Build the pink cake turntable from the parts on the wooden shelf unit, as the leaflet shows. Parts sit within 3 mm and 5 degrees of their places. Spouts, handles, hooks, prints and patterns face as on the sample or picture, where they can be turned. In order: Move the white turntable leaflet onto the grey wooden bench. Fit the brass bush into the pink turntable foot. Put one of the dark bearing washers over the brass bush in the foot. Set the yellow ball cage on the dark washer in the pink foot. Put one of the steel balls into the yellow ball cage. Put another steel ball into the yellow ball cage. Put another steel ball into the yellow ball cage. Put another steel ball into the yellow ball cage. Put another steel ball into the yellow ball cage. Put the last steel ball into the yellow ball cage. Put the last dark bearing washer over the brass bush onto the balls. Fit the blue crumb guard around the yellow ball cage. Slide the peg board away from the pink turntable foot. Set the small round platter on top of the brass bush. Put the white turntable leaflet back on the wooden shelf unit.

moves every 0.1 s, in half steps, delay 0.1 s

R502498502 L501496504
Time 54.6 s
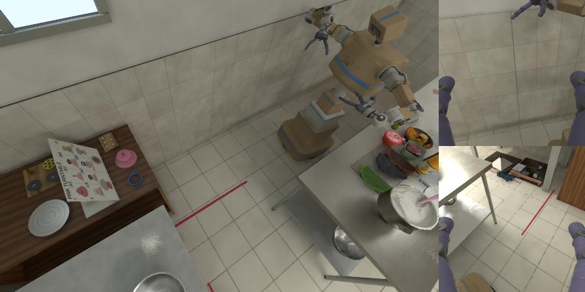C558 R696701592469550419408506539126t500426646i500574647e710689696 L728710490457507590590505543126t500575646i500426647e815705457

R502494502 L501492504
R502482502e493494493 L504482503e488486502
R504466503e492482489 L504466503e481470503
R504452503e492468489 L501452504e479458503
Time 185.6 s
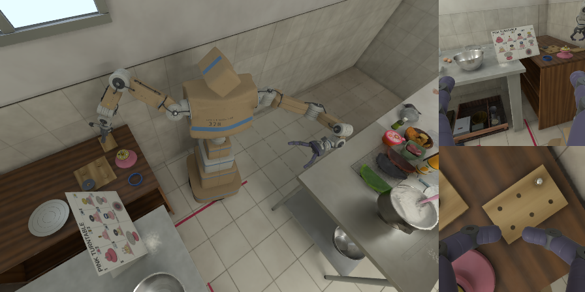C558 R333779438461592501503500600020t500481630i500518631e394673452 L622714379406507466466505594126t500575646i500426647e660710452

R432554548499504508500
R449564535501504509500
R466558524501504509500
R480538514
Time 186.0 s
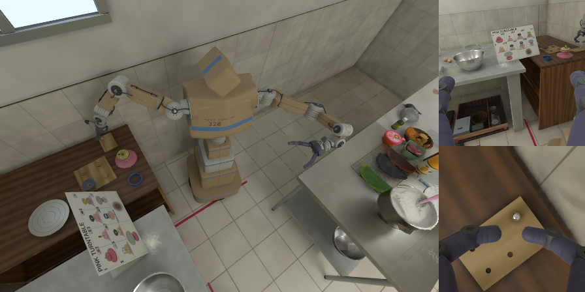C558 R320790447456590503505500600020t500481630i500518631e388687452 L622714379406507466466505594126t500575646i500426647e660710452

R493516508
hold
hold
hold
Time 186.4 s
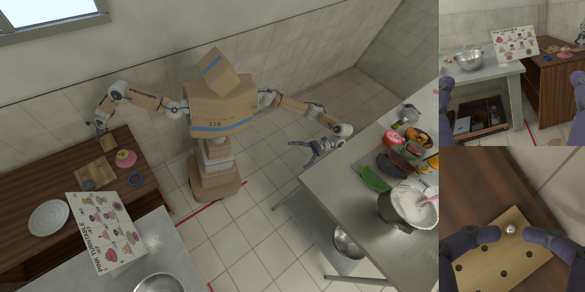C558 R318794448455589503506500600020t500481630i500518631e387689452 L622714379406507466466505594126t500575646i500426647e660710452

hold
R500518500t500499500i500502500
R501536498
R499540497
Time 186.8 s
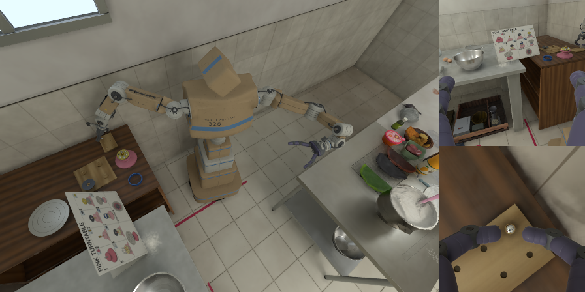C558 R318798447455589503506500600022t500481630i500519631e386692451 L622714379406507466466505594126t500575646i500426647e660710452

R500532500i500500499
R502516501
R501504503
hold
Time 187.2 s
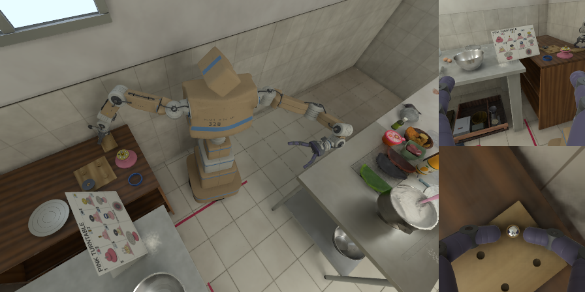C558 R318803447455589503506500600022t500480630i500519630e385696450 L622714379406507466466505594126t500575646i500426647e660710452

hold
Rt500505500i500495500
hold
hold
Rt500503500i500495500
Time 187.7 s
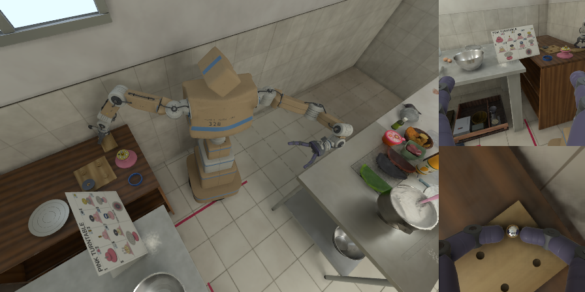C558 R318803447455589503506500600013t500485630i500515630e385696450 L622714379406507466466505594126t500575646i500426647e660710452

Rt500503500i500495500
Rt500503500i500495500
Rt500499499i500499499
Rt500501498i500496497
